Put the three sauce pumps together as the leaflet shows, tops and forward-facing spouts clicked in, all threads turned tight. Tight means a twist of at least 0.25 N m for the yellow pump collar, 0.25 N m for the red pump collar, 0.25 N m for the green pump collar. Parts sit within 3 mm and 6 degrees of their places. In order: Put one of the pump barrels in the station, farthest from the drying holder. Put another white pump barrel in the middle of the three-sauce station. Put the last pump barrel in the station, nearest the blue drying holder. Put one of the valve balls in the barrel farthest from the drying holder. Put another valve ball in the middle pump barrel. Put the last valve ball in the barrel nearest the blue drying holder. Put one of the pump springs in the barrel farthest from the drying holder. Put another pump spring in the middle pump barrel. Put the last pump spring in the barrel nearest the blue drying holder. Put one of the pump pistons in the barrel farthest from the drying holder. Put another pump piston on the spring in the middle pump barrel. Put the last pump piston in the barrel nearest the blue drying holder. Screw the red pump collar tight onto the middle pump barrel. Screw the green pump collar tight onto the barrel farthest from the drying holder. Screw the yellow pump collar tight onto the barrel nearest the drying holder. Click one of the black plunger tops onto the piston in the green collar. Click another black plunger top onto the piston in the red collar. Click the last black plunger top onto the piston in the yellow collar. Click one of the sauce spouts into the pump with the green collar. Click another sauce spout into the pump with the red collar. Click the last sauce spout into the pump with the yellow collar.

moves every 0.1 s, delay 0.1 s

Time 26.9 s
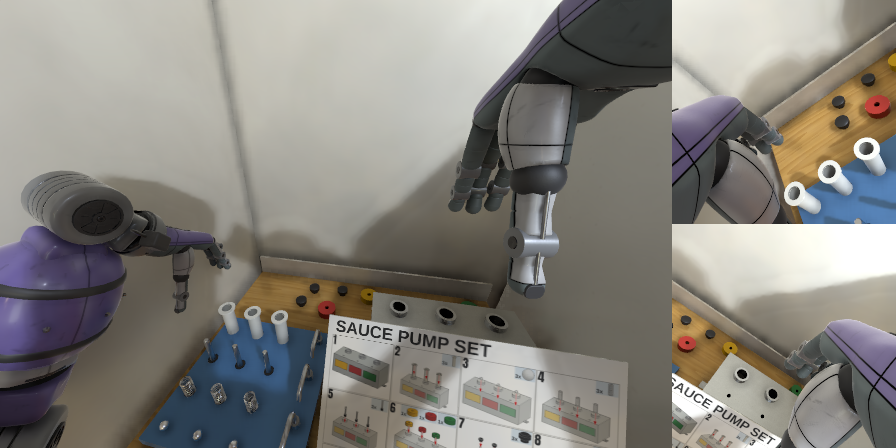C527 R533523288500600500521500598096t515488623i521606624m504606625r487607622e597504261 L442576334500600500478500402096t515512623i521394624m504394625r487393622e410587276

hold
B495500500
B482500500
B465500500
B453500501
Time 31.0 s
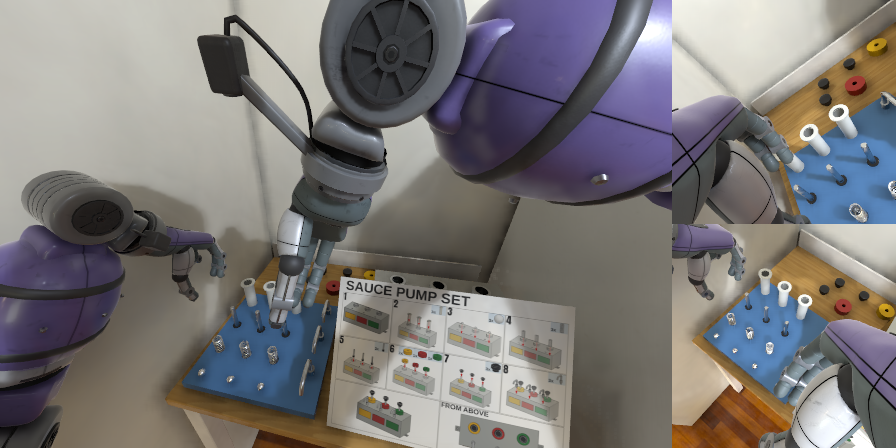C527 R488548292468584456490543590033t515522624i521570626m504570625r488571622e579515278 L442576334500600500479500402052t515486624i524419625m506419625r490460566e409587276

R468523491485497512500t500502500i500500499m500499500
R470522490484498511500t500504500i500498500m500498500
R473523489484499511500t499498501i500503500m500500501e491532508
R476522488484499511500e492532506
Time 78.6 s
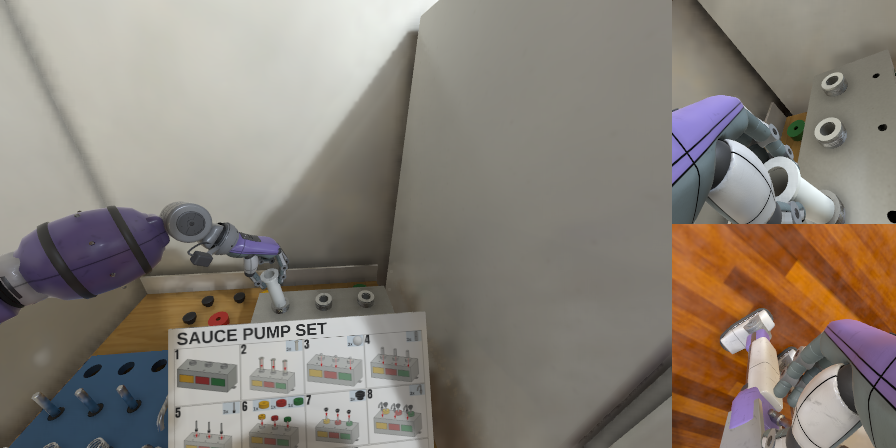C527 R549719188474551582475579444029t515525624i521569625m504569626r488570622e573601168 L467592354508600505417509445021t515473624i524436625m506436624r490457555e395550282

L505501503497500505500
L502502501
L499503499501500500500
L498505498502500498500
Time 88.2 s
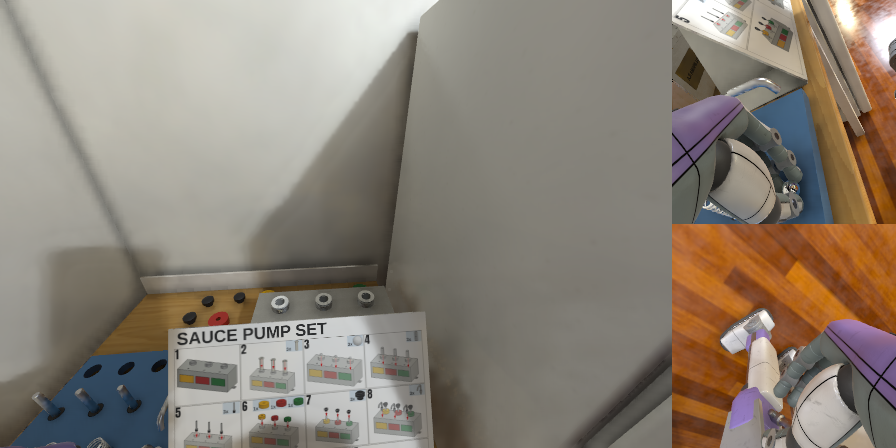C527 R549719188474551582475579444029t515525624i521569625m504569626r488570622e573601168 L400637279500600500405500468006t515466624i525443625m506445625r490459558e376535226

L505466512r500499499
L511464524
L516467535
L522473543
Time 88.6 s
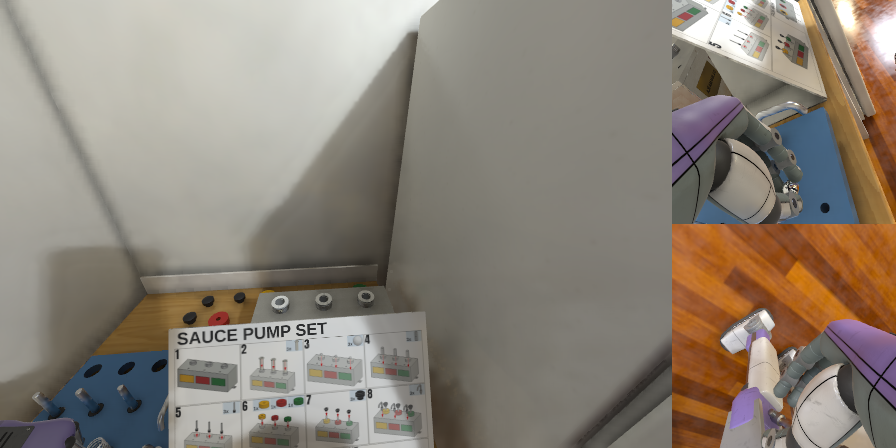C527 R549719188474550582475579444029t515525624i521569625m504569626r488570622e573601168 L402625284500600500405500467006t515465624i525442626m506446625r490458556e377530224

L526479546
L531483545
L534485545501500500500i497510496r500499499
L536487542
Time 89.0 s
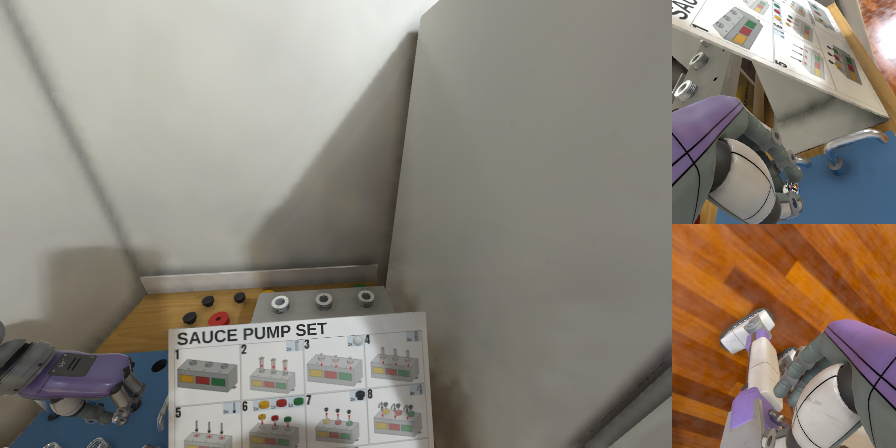C527 R549719188474551582475579444029t515525624i521569625m504569626r488570622e573601168 L413616302500600499405500468006t515465624i525442626m506446625r490458556e376532235

L539488541
L542488539
L543488536
L544488534
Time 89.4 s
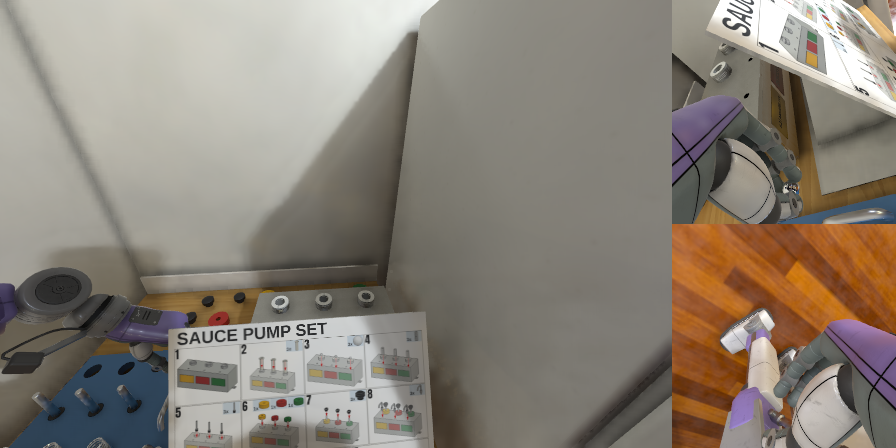C527 R549719188474551582475579444029t515525624i521569625m504569626r488570622e573601168 L430611319500600500405500468006t515465624i524443625m506446625r490457555e378540250

L547488533
L548488531
L549488529e522511542
L549489527
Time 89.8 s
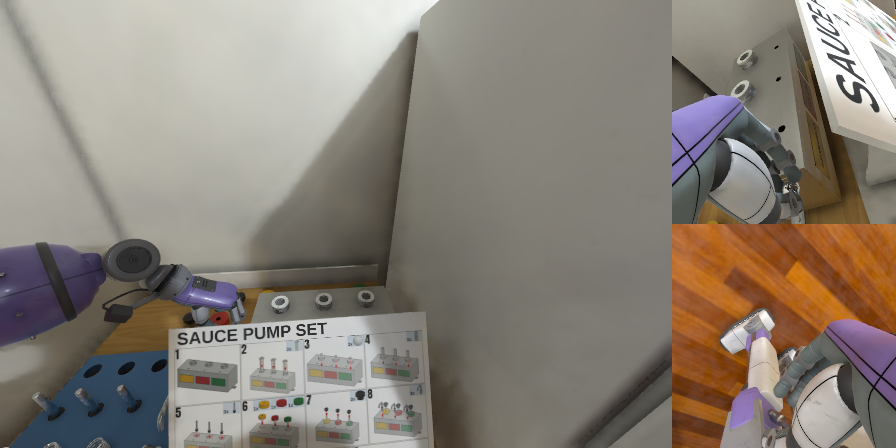C527 R549719188474551582475579444029t515525624i521569625m504569626r488570622e573601168 L449606332500600500405500468006t515465624i524443625m506446625r490457555e385548267

L550489525
L551491523
L552490523
L553490521e537501536
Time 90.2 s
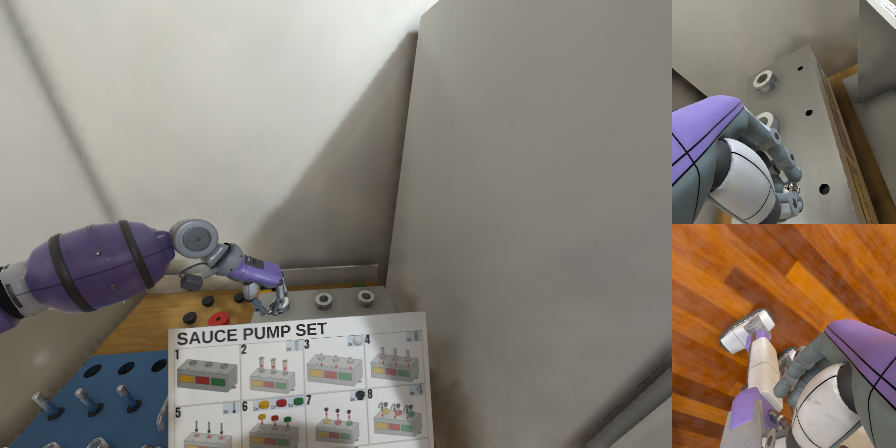C527 R549719188474551582475579444029t515525624i521569625m504569626r488570622e573601167 L470601343500600500405500468006t515465624i524443625m506446625r490457555e396551284

L553490520e538498533
L555491519e541497531
L553494517
L554497516
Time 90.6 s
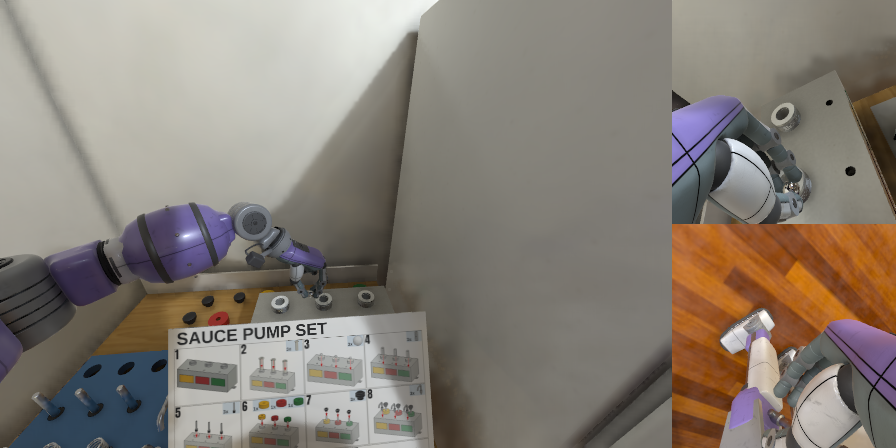C527 R549719188474551582475579444029t515525624i521569625m504569626r488570622e573600167 L493597351500600500405500468006t515465624i524443625m506446625r490457555e413551298

L553502515
L550507513
L544512511
L530518508
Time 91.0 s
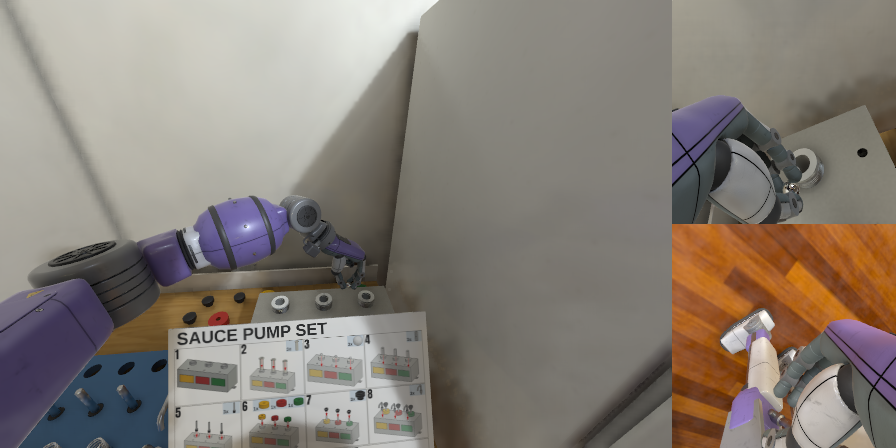C527 R549719188474551582475579444029t515525624i521569625m504569626r488570622e573601167 L515597357500600500405500468006t515465624i524443625m506446625r490457555e433552306

L518521505
L508519502
L503513500t502485495i497511496m500505498
L500506500
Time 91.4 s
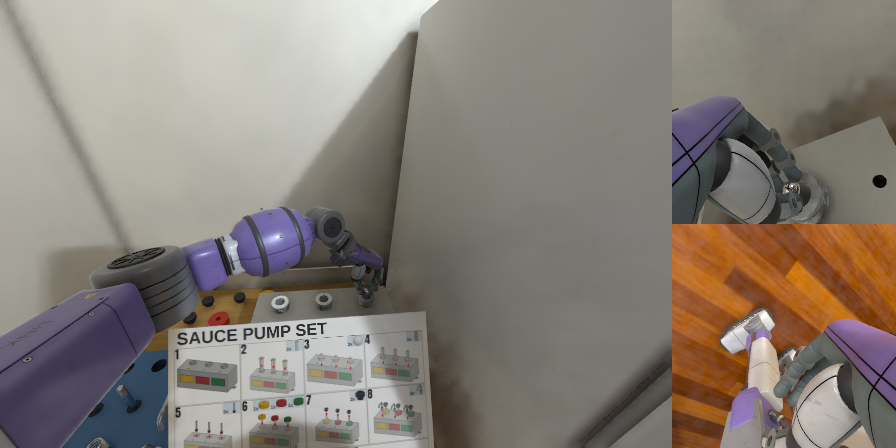C527 R549719188474551582475579444029t515525624i521569625m504569626r488570622e573601167 L525605359500600500405500468006t515465624i524443625m506446625r490457555e443556308

L500503500
hold
hold
L500499500t501489497i498508497m500504498
Lt500496499i499503499m500501499
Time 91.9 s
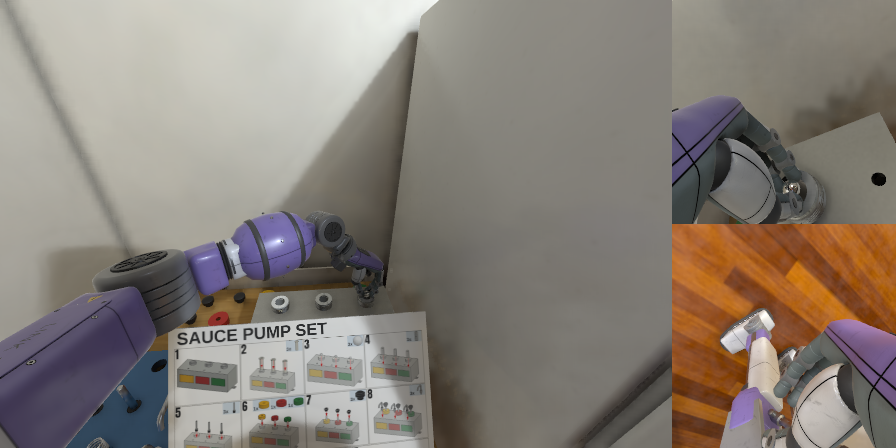C527 R549719188474551582475579444029t515525624i521569625m504569626r488570622e573601167 L525607359500600500405500468006t515465624i524442626m506446625r490457555e443557308

L500498500t500501500i500499500m500499500
L500498500t500501500m500498500e499495501
L500493500t500501500i500498500m500498500
L498488500t500502500i500498500m500497500
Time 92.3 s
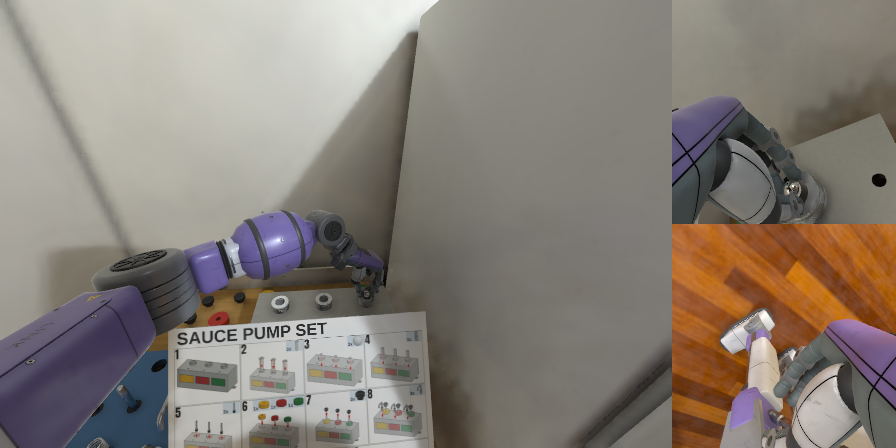C527 R549719188474551582475579444029t515525624i521569625m504569626r488570622e573601167 L525606359500600500405500468010t515468624i524441626m506444625r490457555e443556308

L491480498500499500500t500505500i500494500m500492500r500501503
L482476496500498500500t500508500i500492500m500489500r500501505
L468477493500497500500t500505500r500501505
L456484490499496500500r500501505
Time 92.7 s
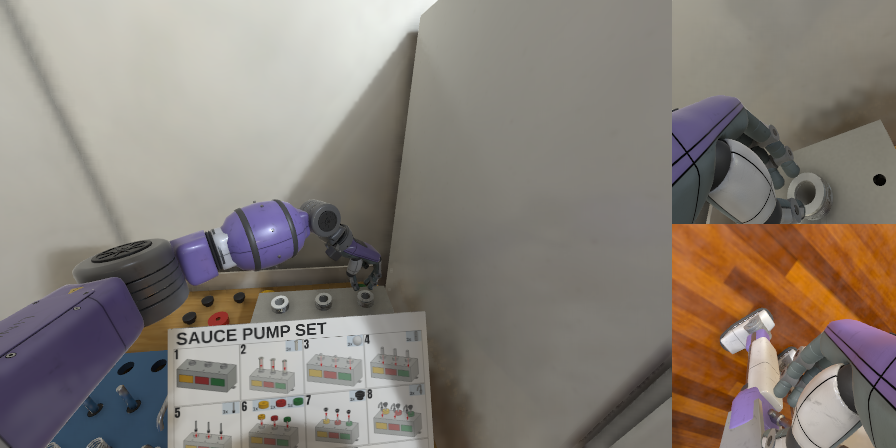C527 R548719188474551582475579444029t515525624i521569625m504569626r488570622e573600167 L521598358500600501406500466021t515472624i524435626m506437625r490458558e438552308

L448492488499495500500r500501505
L445498486500495500500r500501504e450496478
L445503485500494500500r500501503e452496474
L446504485499494500500e455497471
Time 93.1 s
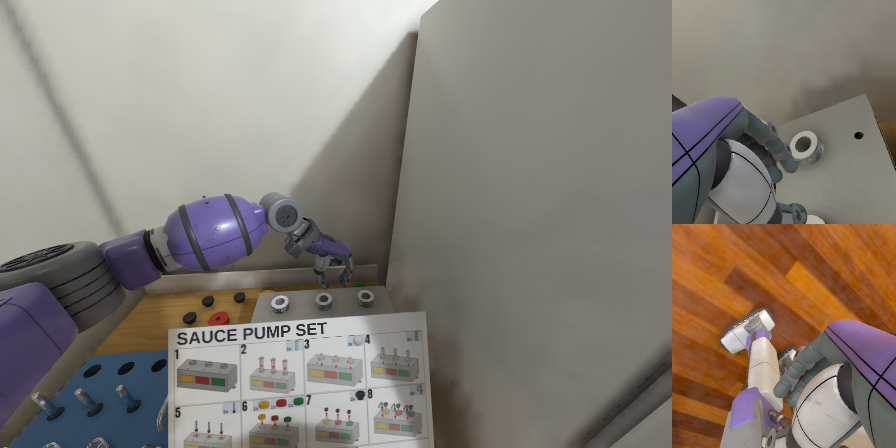C527 R549719188474550582475579444029t515525624i521569625m504569626r488570622e573600167 L501594354500600501408500460027t515474624i524432626m506432625r490459564e419550301

L447507484499494500500e459499469
L446509483499494500500e460499466
L447508482499494500500e464497464
L447509481499494500500e466496461
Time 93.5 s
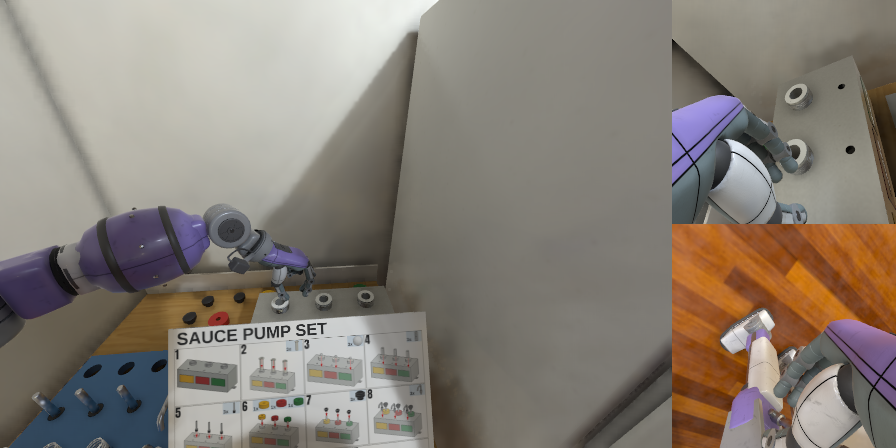C527 R549719188474550582475579444029t515525624i521569625m504569626r488570622e573601167 L479597348500600501412501452027t515474624i524432626m506432625r490460566e401549288

L449508481500494500500e470493461
L449510480500494501500e473491460
L448509478499493501500
L450509477499493500500
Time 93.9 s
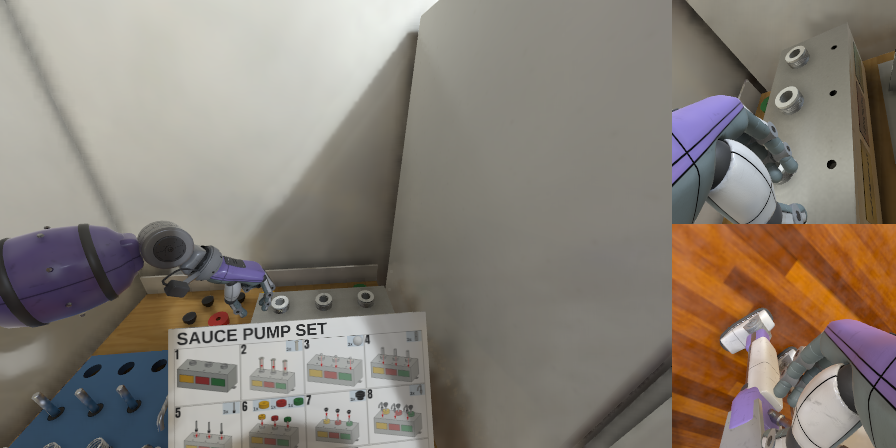C527 R549719188474551582475579444029t515525624i521569625m504569626r488570622e573601167 L456600340500600501417500444027t515474624i524432626m506432625r490460566e387547272

L450510475500493500500
L451510474500493500500
L452510472499492500500
L453511472499492500500
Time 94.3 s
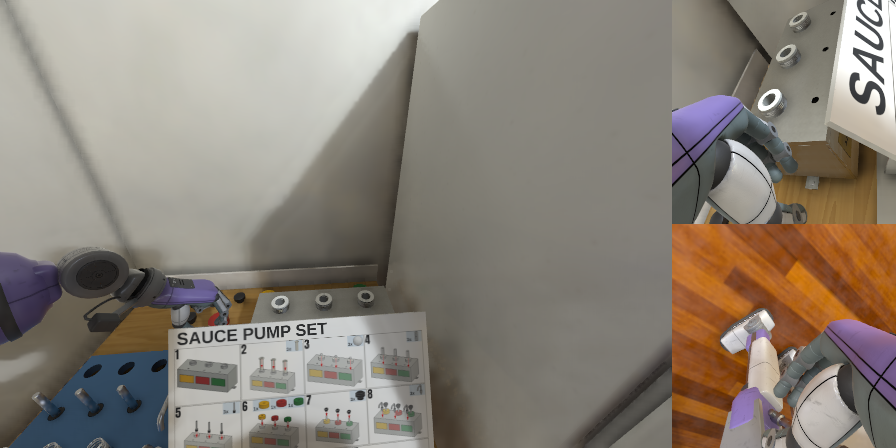C527 R549719188474551582475579444029t515525624i521569625m504569626r488570622e573601168 L435604330500600501423500436027t515474624i524432626m506432625r490460566e379541253

L455511470500493500500
L455511468500492500500e498487461
L456511466500492500500
L457512464500491500500
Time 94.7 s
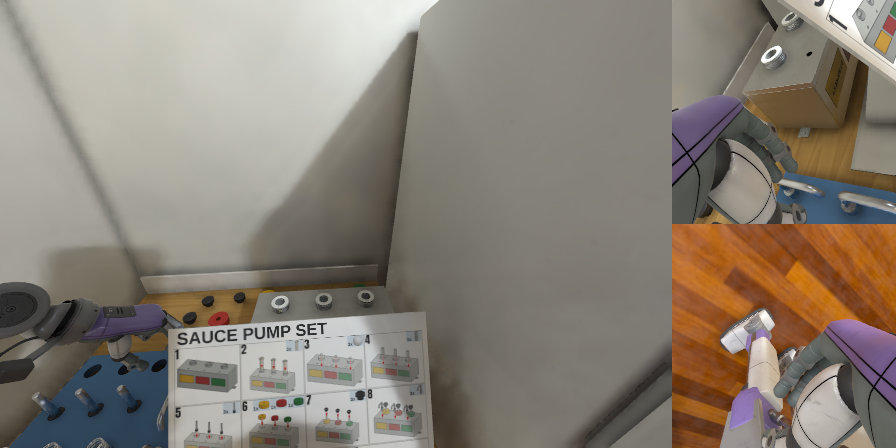C527 R548719188474550582475579444029t515525624i521569625m504569626r488570622e573601167 L416609318500600501431500428027t515474624i524432626m506432625r490460566e376534236

L460512462499491500500
L462512461499491500500
L464513458500491500500
L468515457500491500500
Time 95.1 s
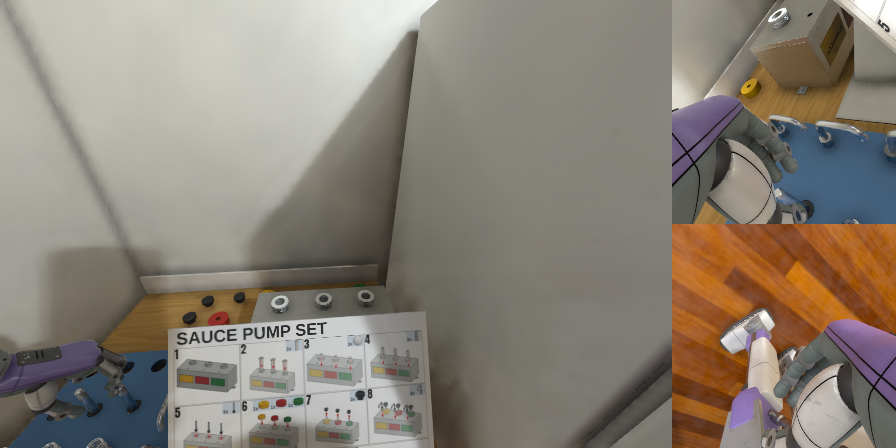C527 R549718188474551582475579444029t515525624i521569625m504569626r488570622e573600167 L398614302500600500441500419027t515474624i524432626m506432625r490460566e377530220

L471519456499491500500
L475524458499492500500
L481531466500494500500
L487535474500495500500
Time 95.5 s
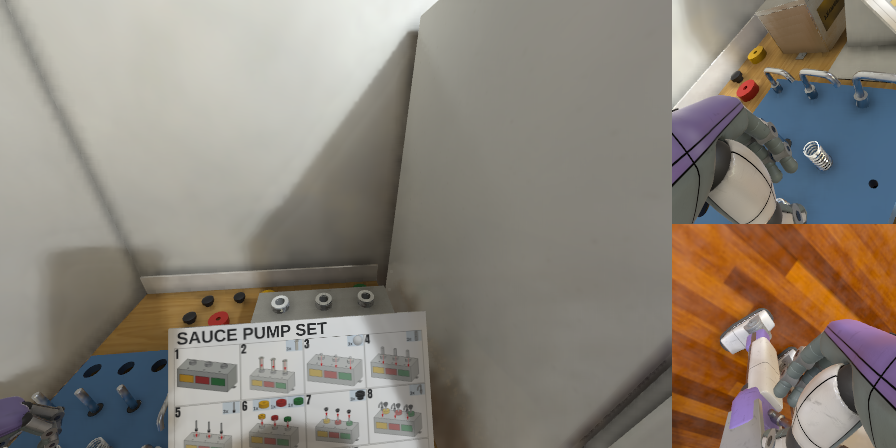C527 R549718188474551582475579444029t515525624i521569625m504569626r488570622e573600167 L386621285500600500451500413027t515474624i524432626m506432625r490460566e381532205

L493532486
L497527494499499501500
L500520499
L500513499
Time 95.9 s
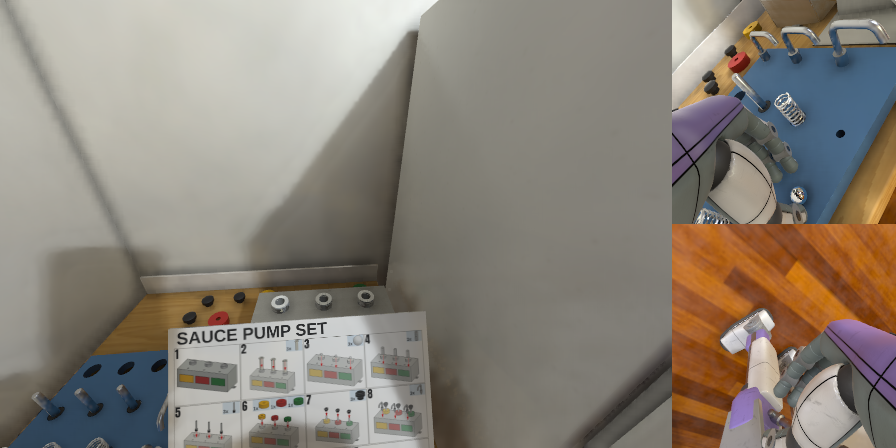C527 R549718188474551582475579444029t515525624i521569625m504569626r488570622e573600167 L382635278500600500456500410027t515474624i524432626m506432625r490460566e382540202

hold
L499502499
hold
Lt500501500
Lt500498500i499504499m500502500
Lt500496500i499506500m500504500
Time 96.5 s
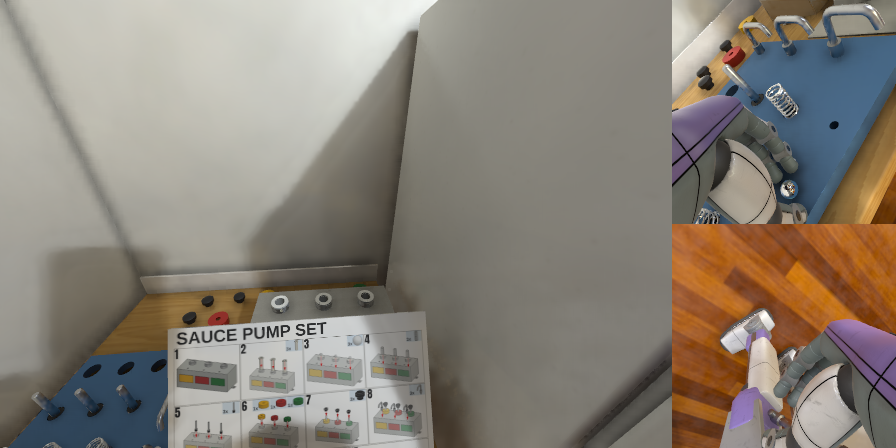C527 R548719188474551582475579444029t515525624i521569625m504569626r488570622e573600167 L382637278500600500455500410027t515474624i524432626m506432625r490460566e381542203

hold
Lt500496500i500504500m500504500
Lt500496500i500506500m500504500
Lt500496500m500504500
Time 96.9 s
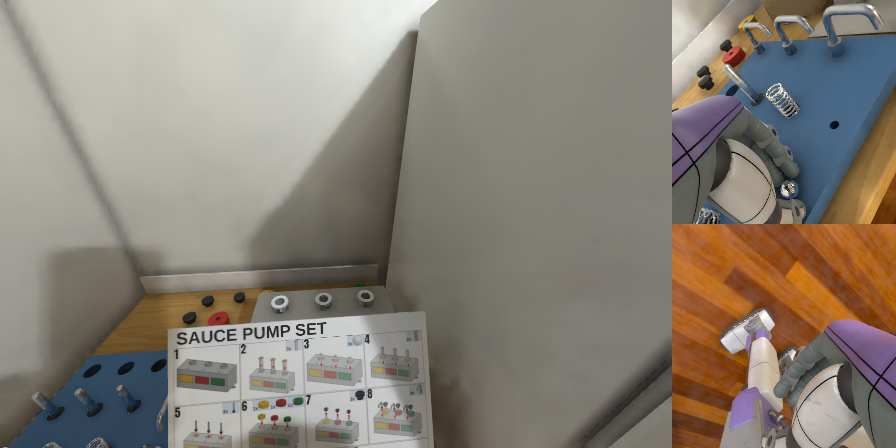C527 R548719188474551582475579444029t515525624i521569625m504569626r488570622e573600167 L382637278500600500456500410019t515471624i524437626m506437625r490460566e381542203

Li500506500m500504500
L500503499t500496500m500504500
Lt499496500i500504499m500504500
Lt499500500m500501500
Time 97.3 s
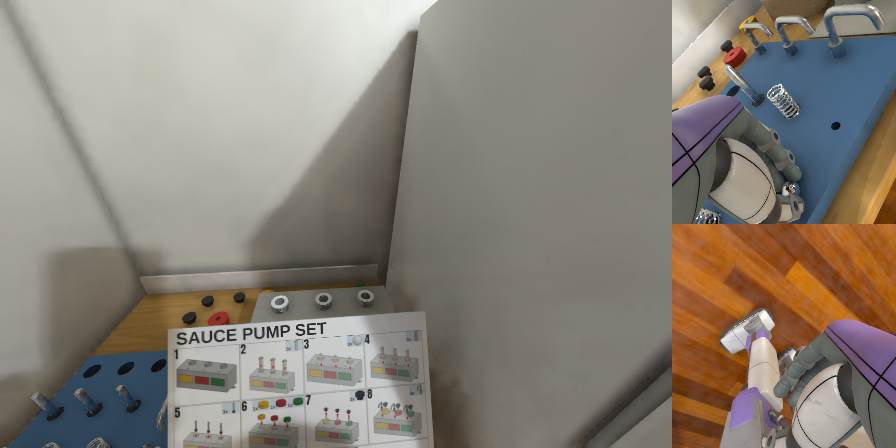C527 R548719188474551582475579444029t515525624i521569625m504569626r488570622e573600167 L382637278500600501456501410011t515467624i524441626m506442625r490460566e381542203

Lt500495498i499505498m500501499
Lt501490496i498507497m500504497r500500497
Lt502485495i498509497m500507497
Lr500500497
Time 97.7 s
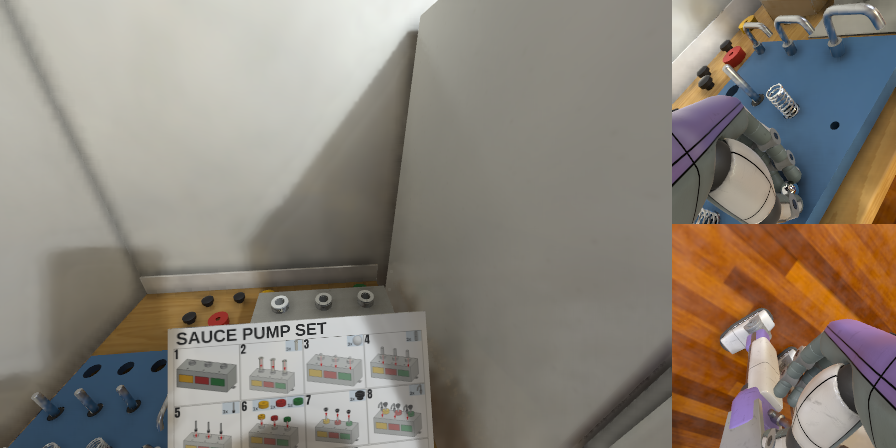C527 R548718188474551582475579444029t515525624i521569625m504569626r488570622e573600167 L382638278500600500456500410008t515465624i524442625m506442624r490460564e381542203

Lr500500497
hold
Lr500500497
Lr500499497
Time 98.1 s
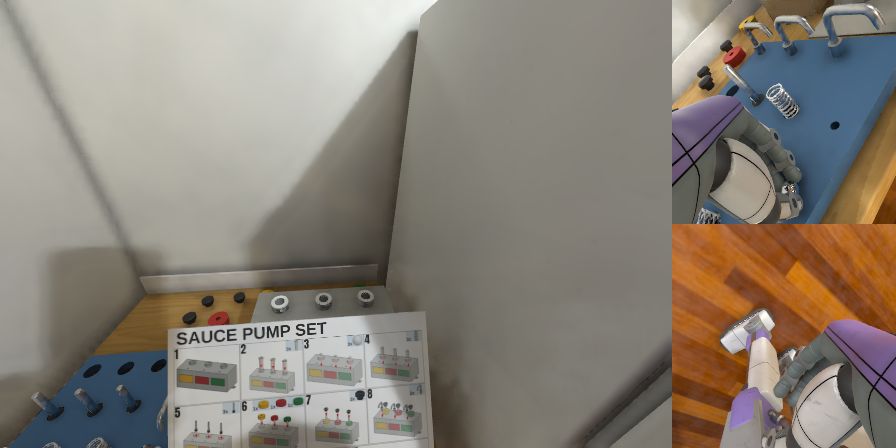C527 R548718188474551582475579444029t515525624i521569625m504569626r488570622e573600167 L382637278500600500456500410007t515465624i524443625m506443625r490460561e381542203

hold
hold
L500497499r500499498
L500490499
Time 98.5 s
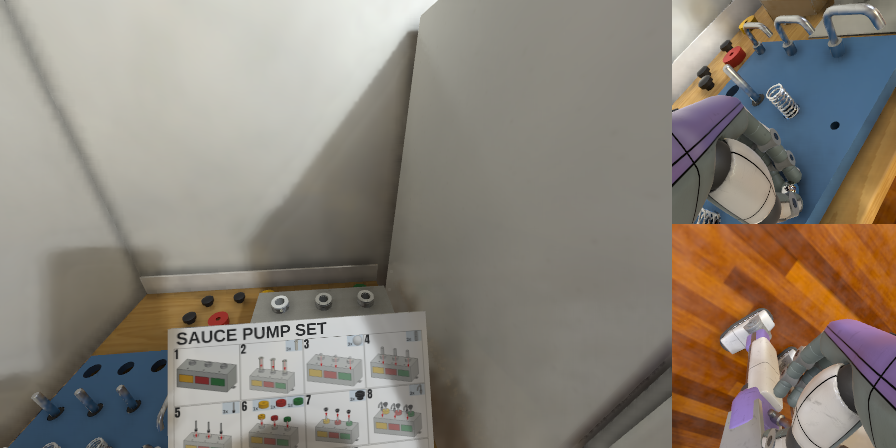C527 R548718188474551582475579444029t515525624i521569625m504569626r488570622e573600167 L382637278500600500456500410007t515465624i524443625m506443625r490459558e381542203

L501478504
L503469510
L509465522500501500500
L514467533500503500500
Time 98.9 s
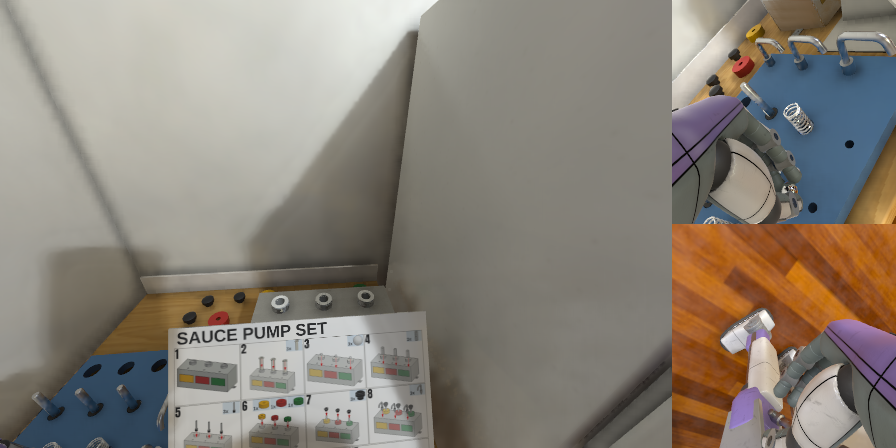C527 R549718188474550582475579444029t515525624i521569625m504569626r488570622e573600167 L383628280500600500456500410007t515465624i524443625m506443625r490458556e382536202

L519472541500503500500
L524477545500503499500
L528482546500503499500
L530486545500503500500
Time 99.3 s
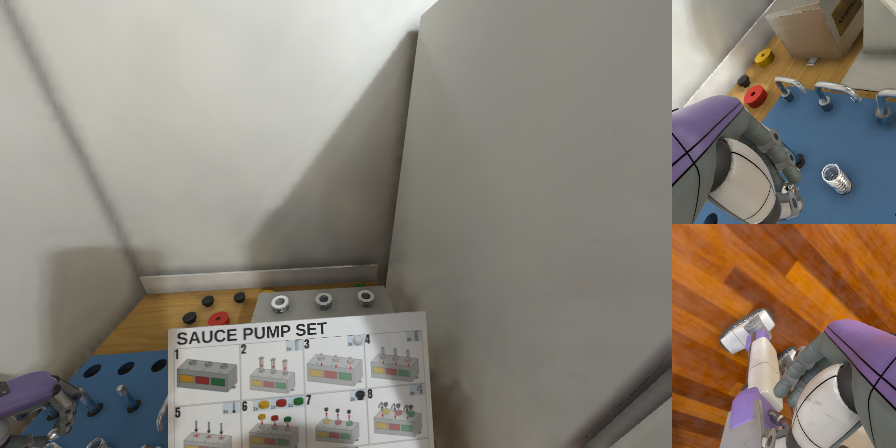C527 R549718188474551582475579444029t515525624i521569625m504569626r488570622e573600167 L392616297500600500452500413007t515465624i524443625m506443625r490458556e379529213

L533487543501503500500
L536487541501504500500
L538487539
L539488536500503500500
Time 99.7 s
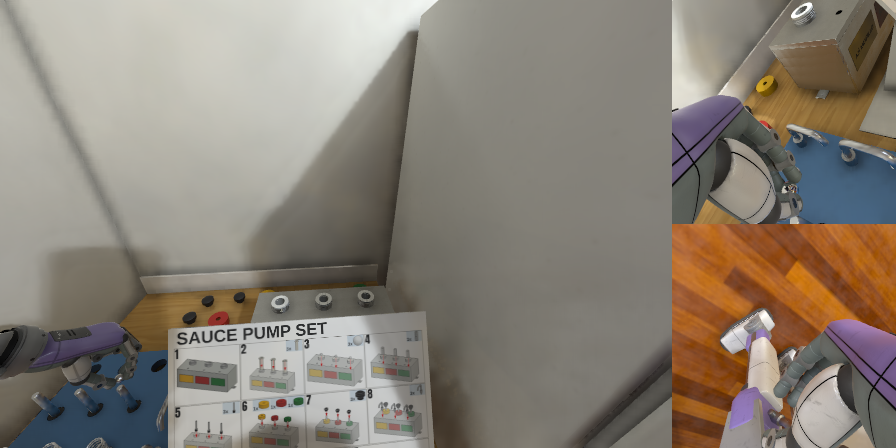C527 R549718188474551582475579444029t515525624i521569625m504569626r488570622e573600167 L406611314500600500447500415007t515465624i524443625m506443625r490458556e377528230

L542488535500503500500
L542488533500503500500
L545488531501503500500
L546488530501503500500
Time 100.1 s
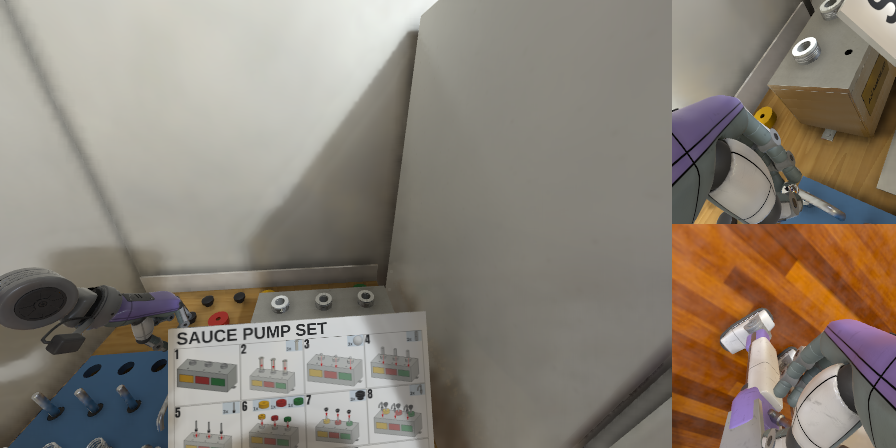C527 R549718188474551582475579444029t515525624i521569625m504569626r488570622e573600167 L424606328500600500444500417007t515465624i524443625m506443625r490458556e377534244

L547489527
L548489526500502500500
L548489524500503500500e517521541
L549490523500503500500e521518542
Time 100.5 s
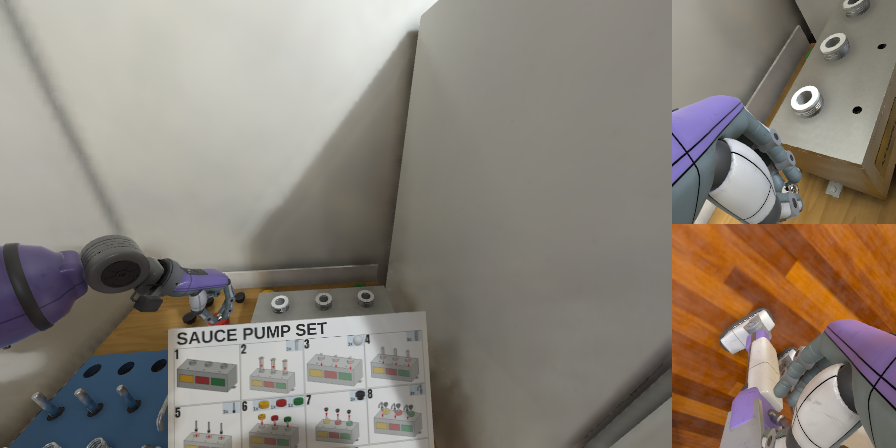C527 R549718188474551582475579444029t515525624i521569625m504569626r488570622e573600167 L443601339500600500441500419007t515465624i524443625m506443625r490458556e381545260

L551490522501503500500e524517541
L550491520e527514540
L551492519500502500500
L553493518500503500500
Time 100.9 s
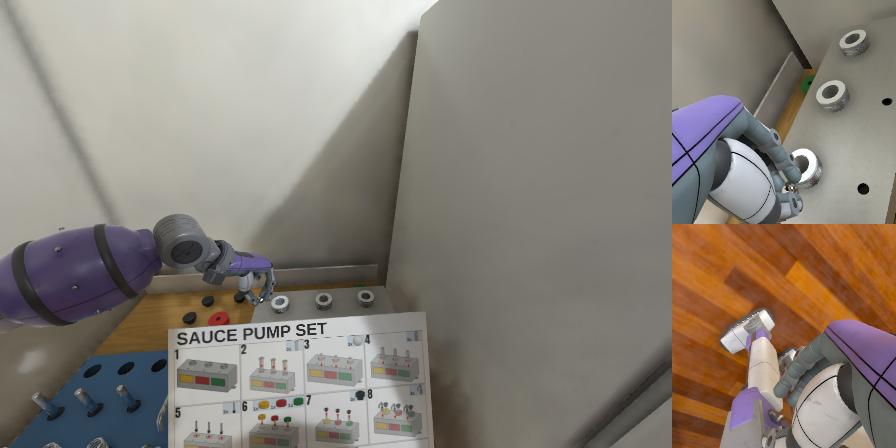C527 R549719188474551582475579444029t515525624i521569625m504569626r488570622e573600167 L464597348500600500438500421007t515465624i524443625m506443625r490458556e392552277

L552497516
L551501515501502500500
L546508513501502500500
L540513510501502500500
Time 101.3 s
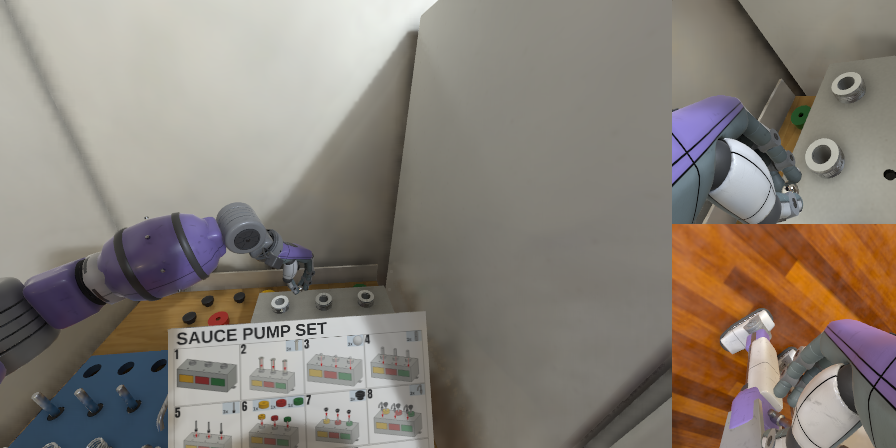C527 R549718188474551582475579444029t515525624i521569625m504569626r488570622e573600167 L486597354500600500435500424007t515465624i524443625m506443625r490458556e407557292

L528519507
L516520504
L507517502
L502512500
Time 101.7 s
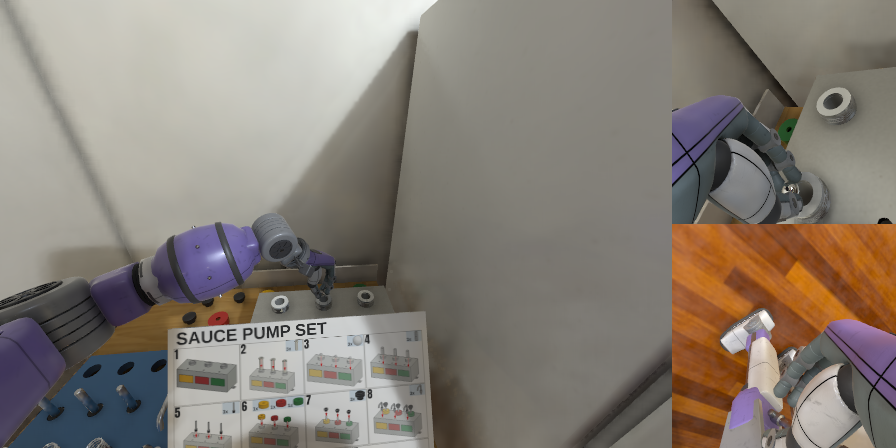C527 R549718188474551582475579444029t515525624i521569625m504569626r488570622e573600167 L497604356500600500434500425007t515465624i524443625m506443625r490458556e417561298

hold
hold
hold
L500500500
Lt502490497i499506498m499505498r500499500
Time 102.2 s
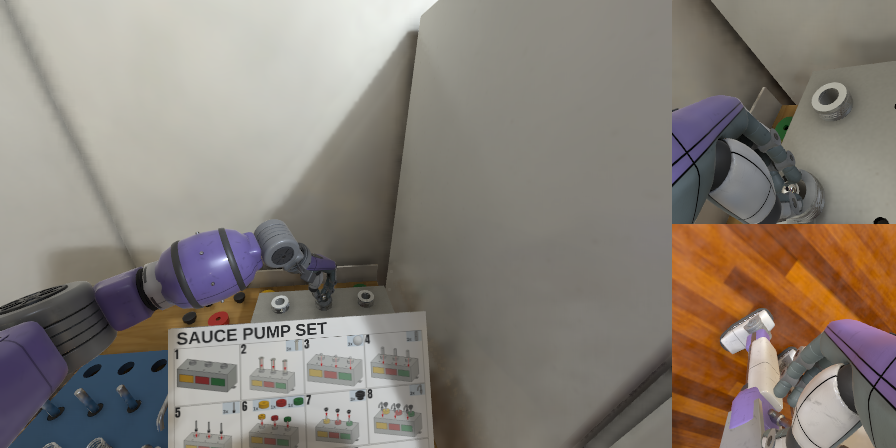C527 R549718188474551582475579444029t515525624i521569625m504569626r488570622e573600167 L497606356500600500434500424007t515465624i524443625m506443625r490458556e418563298

Lt501497499i500502499m500502499
L500499500t500501500i500499500m500499500r500501500
L500498500t500501500i500499500m501498500r500501500
L500497500t500502500i499498500m500498500
